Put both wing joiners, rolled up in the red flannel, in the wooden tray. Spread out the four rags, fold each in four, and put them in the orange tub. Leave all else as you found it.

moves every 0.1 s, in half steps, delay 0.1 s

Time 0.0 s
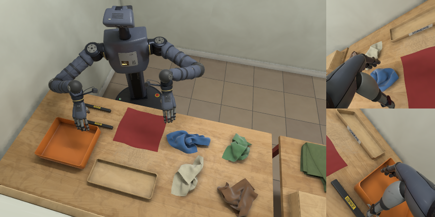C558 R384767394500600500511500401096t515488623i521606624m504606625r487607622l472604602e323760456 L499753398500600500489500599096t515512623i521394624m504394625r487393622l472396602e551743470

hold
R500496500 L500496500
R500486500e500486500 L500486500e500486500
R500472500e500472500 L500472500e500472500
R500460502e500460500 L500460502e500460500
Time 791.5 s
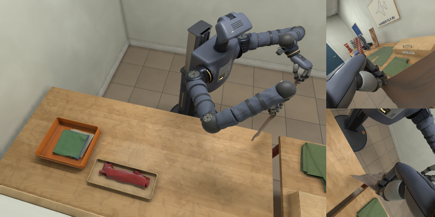C558 R629712375534588467496536593000t513540625i521548625m503548626r487547621l472549609e555702354 L677712425514590459433539564000t514461625i522449626m504452625r487453622l473451609e702710518

B481498575
B481498571
B483499566
B484499560
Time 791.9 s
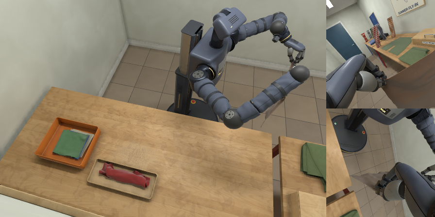C558 R646712397541588476475536590000t513540625i521548625m503548626r487547621l472549609e578702359 L681712456523590463421539547000t514461625i522449626m504452625r487453622l473451609e684710553

L500500498 B486499555
B487499550
R500500498 B489499542
L500500498 B491499534
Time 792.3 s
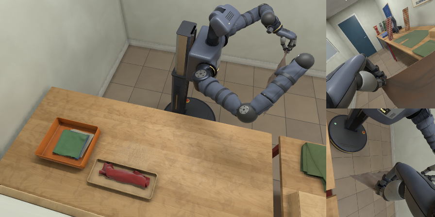C558 R655712415544588483460537584000t513540625i521548625m503548626r487547621l472549609e594702366 L679712480529590468414539533000t515461625i522449626m504453625r487453622l473451609e666710575

R498500496 B494499526
L500500496 B496499518
B498499510
R500500498 L502500496500502500500 B497499504
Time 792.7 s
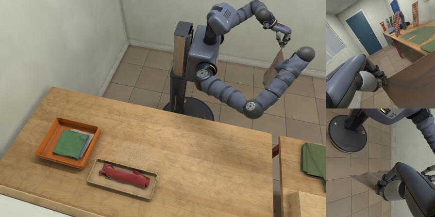C558 R658712424546588487453537581000t513540625i521548625m503548626r487547621l472549609e601702371 L677712491531590470412539525000t515461625i522449626m504453625r487453622l473451609e656710584

L500500498 B492499501
B484499499
B475500497
B466500495
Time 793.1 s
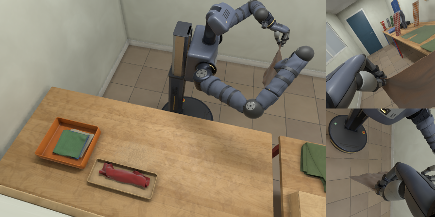C558 R656712426545588487452536580000t513540625i521548625m503548626r487547621l472549609e600702372 L675712493531590470411539525000t515461625i522449626m504453625r487453622l473451609e651710587

B459500495
B452500496
B445500495
B440500495
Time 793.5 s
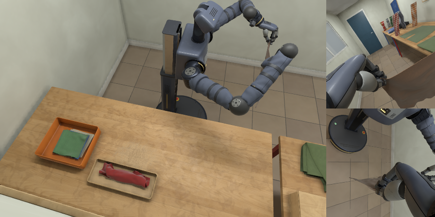C558 R639712430546588487452536580000t513540625i521548625m503548626r487547621l472549609e583702377 L658712497531590470411539525000t515461625i522449626m504453625r487453622l473451609e635710591

B436501495
B432501495
B430501497
B429501498
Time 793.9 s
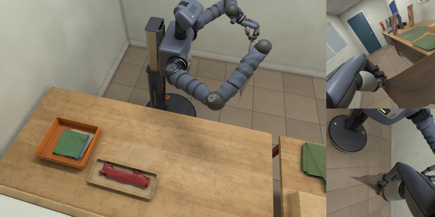C558 R612712437546588487453536580000t513540625i521548625m503548626r487547621l472549609e555702384 L631712504531590470412539526000t515461625i522449626m504453625r487453622l473451609e610710598

B429501498
B430501499
B433501500
B436500500
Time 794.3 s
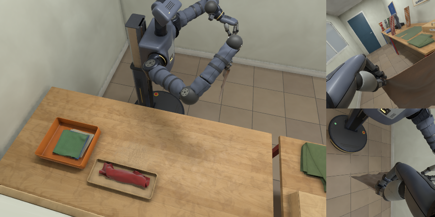C558 R582712445546588486454537581000t513540625i521548625m503548626r487547621l472549609e525702392 L602712512531590470412539526000t515461625i522449626m504453625r487453622l473451609e581710606

B440500500
B446500500
B452500499
B459500500
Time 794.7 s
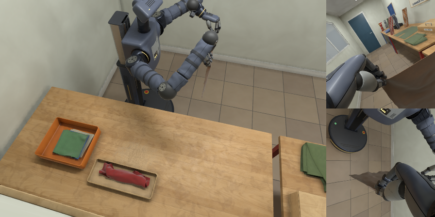C558 R556712453546588486454537581000t513540625i521548625m503548626r487547621l472549609e500702400 L576712519531590470412539527000t515461625i522449626m504453625r487453622l473451609e556710613

B467500499
B476500500
B484500500
B492500500
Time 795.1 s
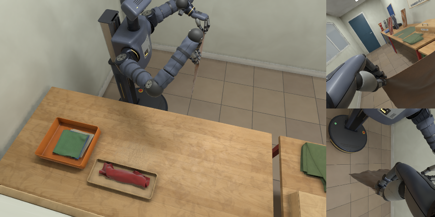C558 R542711457546588486454537581000t513540625i521548625m503548626r487547621l472549609e486702404 L562712523531590469412539527000t515461625i522449626m504453625r487453622l473451609e542710617

B498500497
B500500491
B500500481
B499500472
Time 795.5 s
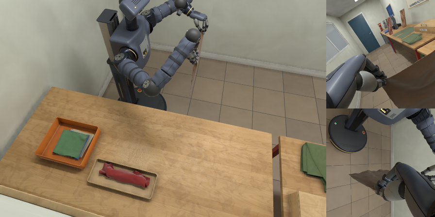C558 R540712456545588486455537581000t513540625i521548625m503548626r487547621l472549609e482702404 L561712522530590469412539528000t515461625i522449626m504453625r487453622l473451609e541710617

B498500463
R496500496 L498498496 B498500455
B498501447
R500500498 B497501441
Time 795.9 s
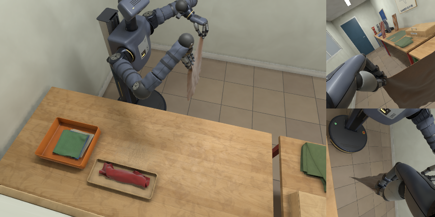C558 R531712446544588481464537586000t513540625i521548625m503548626r487547621l472549609e468703400 L559712509527590466416539537000t515461625i522449626m504453625r487453622l473451609e549710605

B496501435
B496501430
B496501426
R498500498 L498500498 B496501422
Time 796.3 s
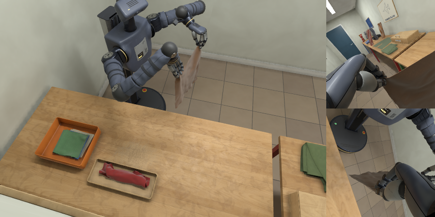C558 R512712430539588473481536591000t513540625i521548625m503548626r487547621l472549609e442703397 L551712486520590462424539552000t514461625i522449626m504452625r487453622l473451609e561710583

B496501419
B496501418
B496501417
B496501418
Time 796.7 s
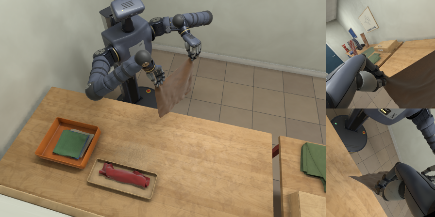C558 R485712415532588465503536593000t513540625i521548625m503548626r487547621l472549609e409703400 L536712461510590458439539569000t514460625i522449626m504452625r487453622l473451609e569710552

B497501419
B497501422
B497501424
B496501429
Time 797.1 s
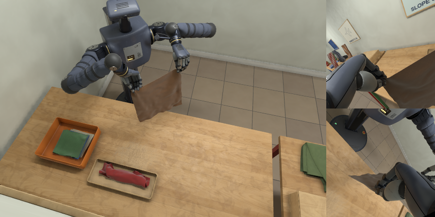C558 R454712408522588458525536590000t513540625i521548625m503548626r487547621l472549609e377703411 L516712439500590457458539582000t514460625i522449626m504452626r487453622l473451609e569710520

B497501434
B497501440
B498501446
R504500500 L504500500 B498501454
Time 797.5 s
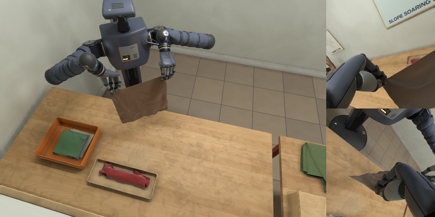C558 R428712407513588454543536583000t513540625i521548625m503548626r487547621l472549609e353703427 L495712426491590458475539589000t514460625i522449626m504452626r487453622l473451609e564710494

B499501462
L502500502 B499501470
L502500502 B499501478
B499501487
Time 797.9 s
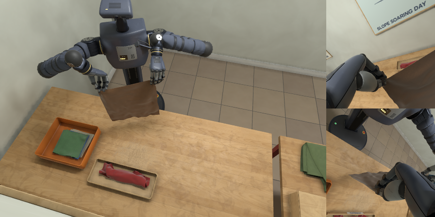C558 R414712409508588453553536577000t513540625i521548625m503548626r487547621l472549609e341703437 L482712420486590459486539591000t514460625i522450626m504452626r487453622l473451609e558710480

R502498502 L502500502
hold
hold
hold
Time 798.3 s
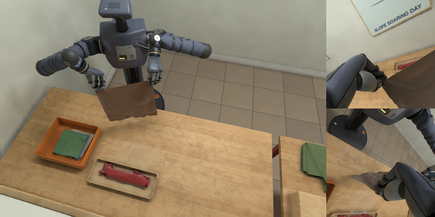C558 R411712410507588453554536576000t513540625i521548625m503548626r487547621l472549609e339702440 L479712420485590459488539591000t514460625i522450626m504452626r487453622l473451609e557710477

hold
B500500500
hold
hold
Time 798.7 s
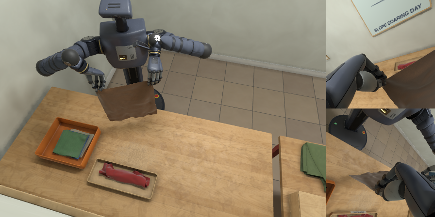C558 R411712410507588453554536576000t513540625i521548625m503548626r487547621l472549609e339702440 L479712420485590459488539591000t514460625i522450626m504452626r487453622l473451609e557710477

hold
hold
hold
hold
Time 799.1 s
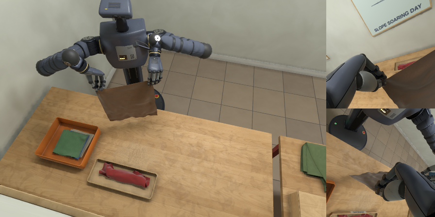C558 R411712410507588453554536576000t513540625i521548625m503548626r487547621l472549609e339702440 L479712419485590459488539591000t514460625i522450626m504452626r487453622l473451609e557710477

hold
hold
hold
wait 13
R501500512 L501500512502500500500
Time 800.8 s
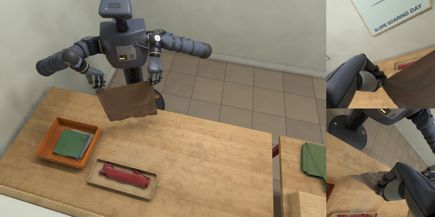C558 R411712410507588453554536576000t513540625i521548625m503548626r487547621l472549609e339702440 L479712420485590459488539591000t514460625i522450626m504452626r487453622l473451609e557710477

R502502524 L504500524504500500500
R503502536 L505500534506500501500
R506502542 L508500541508500501500
R506502546 L508502545510500501500
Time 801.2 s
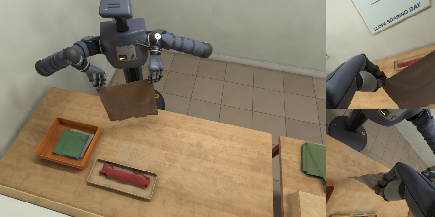C558 R411712415506588453554537576000t513540625i521548625m503548626r487547621l472549609e338703440 L480712424485591462488537592000t514460625i522450626m504452626r487453622l473451609e558710479

R504506548 L506504546510500501500
R500510548 L504510544512502501500
R500516546e481502512 L502518542514502501500
R500524540 L499526534514500501500
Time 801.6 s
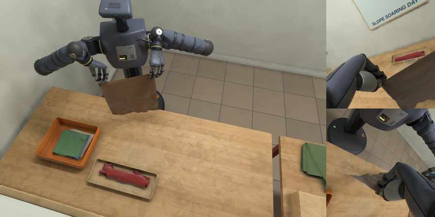C558 R412713425506588453554537575000t513540625i521548625m503548626r487547621l472549609e335703442 L481714434484594469488530595000t514460625i522449626m504452626r487453622l473451609e560709482

R497532530500500500500 L498534522514500501500
R499538508 L500540500510500501500
R501540486 L502540480
R504538472 L505538467502500500500
